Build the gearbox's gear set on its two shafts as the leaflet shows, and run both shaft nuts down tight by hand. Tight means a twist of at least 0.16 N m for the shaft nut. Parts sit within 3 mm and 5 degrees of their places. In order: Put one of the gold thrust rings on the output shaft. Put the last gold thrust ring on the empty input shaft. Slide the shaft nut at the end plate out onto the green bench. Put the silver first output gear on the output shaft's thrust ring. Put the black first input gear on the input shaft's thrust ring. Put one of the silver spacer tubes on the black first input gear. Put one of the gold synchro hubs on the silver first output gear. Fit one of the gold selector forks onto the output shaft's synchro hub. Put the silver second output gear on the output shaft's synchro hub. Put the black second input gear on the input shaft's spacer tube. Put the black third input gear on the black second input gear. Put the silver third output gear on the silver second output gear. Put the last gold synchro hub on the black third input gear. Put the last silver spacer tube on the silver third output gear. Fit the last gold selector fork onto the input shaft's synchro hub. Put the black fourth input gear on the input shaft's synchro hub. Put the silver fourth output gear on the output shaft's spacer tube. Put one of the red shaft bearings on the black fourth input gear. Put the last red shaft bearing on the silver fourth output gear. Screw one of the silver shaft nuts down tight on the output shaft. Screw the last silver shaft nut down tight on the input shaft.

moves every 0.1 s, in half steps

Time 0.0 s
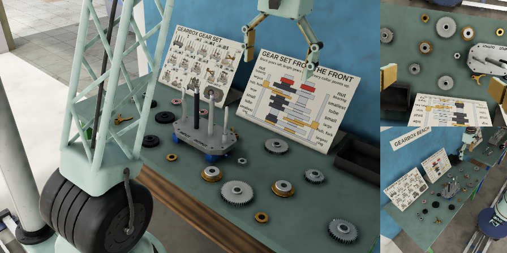C534 R562606477500600500427500568176e499461398

hold
R497494490
R496488474500502500500
R493504456500506500500
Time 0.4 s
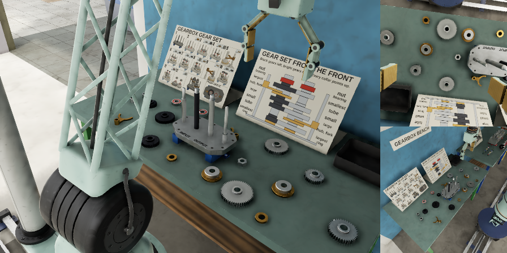C534 R561605474500600500428500569176e498460395

R492538442500510500460
R492570438500510500460
R492586438500510500460
R492594442498512500460
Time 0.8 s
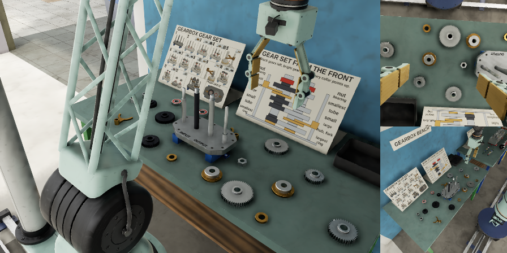C534 R560620461500600501433499575131e499460393

R492596444498512500460
R492594446498510498460
R492594446500510498460
R492594446500510498463
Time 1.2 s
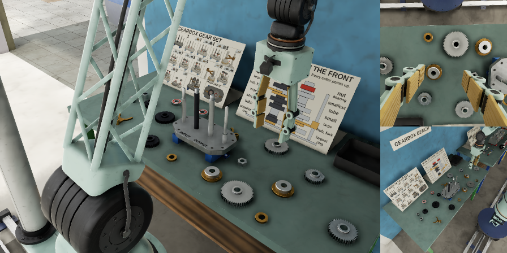C534 R558641450499600501440499580074e506463396

R492594444498512500500
R492594446498512500500
R492598446500510498500
R490596445500510498500
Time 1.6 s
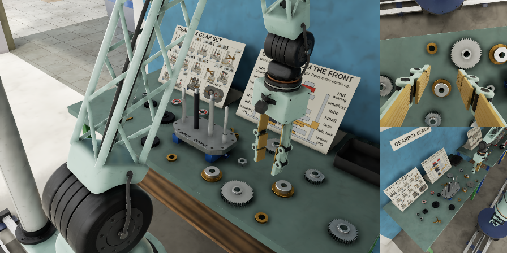C534 R557661438499600501446499584058e518469403

R490594445498512498500
R492592448498510498500
R493588452500508498500
R493578462500508500500
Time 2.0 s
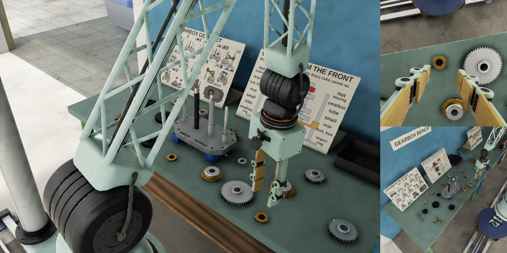C534 R555681428500600501453499588058e534479411

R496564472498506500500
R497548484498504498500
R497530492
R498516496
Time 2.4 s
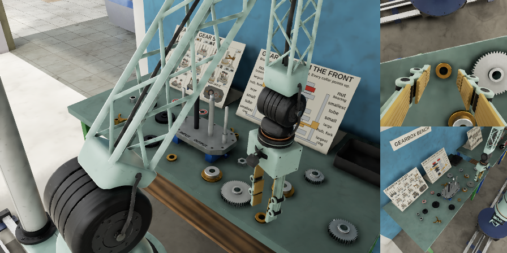C534 R555690425500600500455500589058e544488416

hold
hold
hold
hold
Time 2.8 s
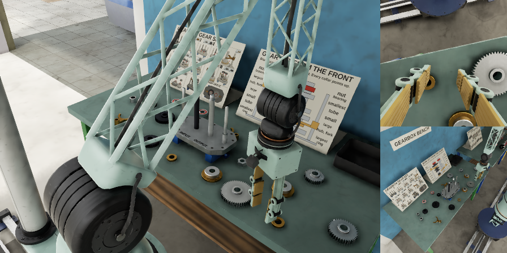C534 R555690425500600500455500589058e544488417

R508516497
R514530495
R512534495
R502524498
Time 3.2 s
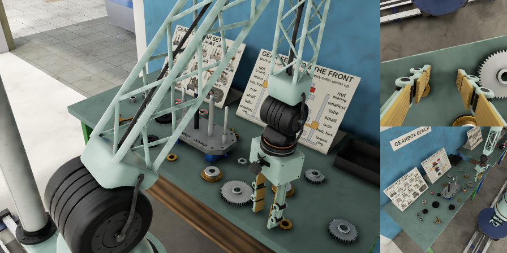C534 R556695424500600500455500589058e549493418

R498512500
hold
hold
R500498500500500500468
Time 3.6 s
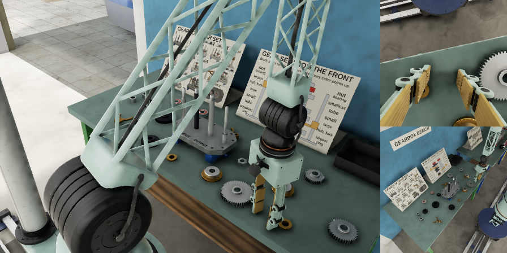C534 R556697424500600500455500589058e550494420

hold
R500500500
hold
hold
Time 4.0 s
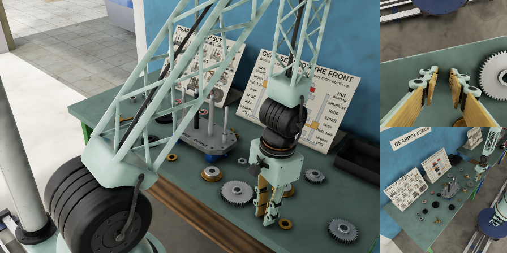C534 R556697424500600500455500589026e550494420

hold
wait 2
R506480498
R514460495500504500532
R539452483500512500500
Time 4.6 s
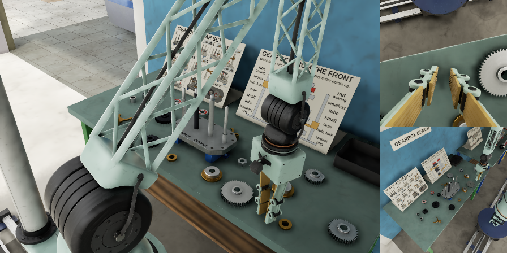C534 R558692424500600500456500590026e548491416

R564464476500518500500
R572484469500520500500
R560500472500518500500
R541512483498512500500
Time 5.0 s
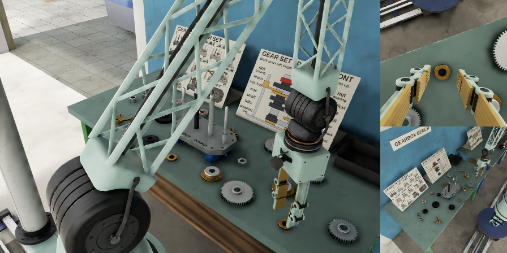C534 R570688418499600501468499595058e551488405

R525512490498506498500
R510506495
hold
hold
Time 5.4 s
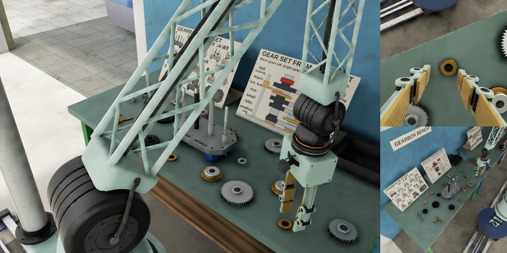C534 R574689417500600500471500596058e554489405

hold
R488496507
R479496511
R483516511
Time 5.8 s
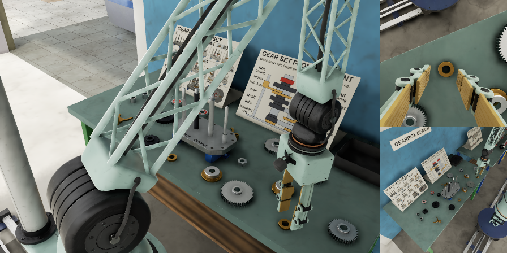C534 R571689418500600500470500596058e552489406

R494540504
R498544502
R498528500
hold
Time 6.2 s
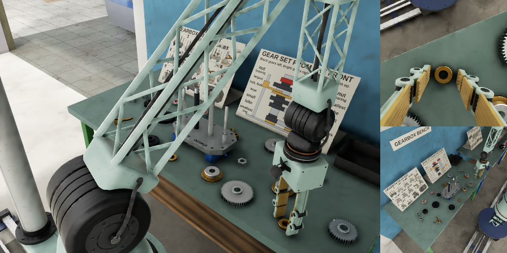C534 R570696419500600500470500596058e557495411

R502504500
hold
R500500500500502500469
hold
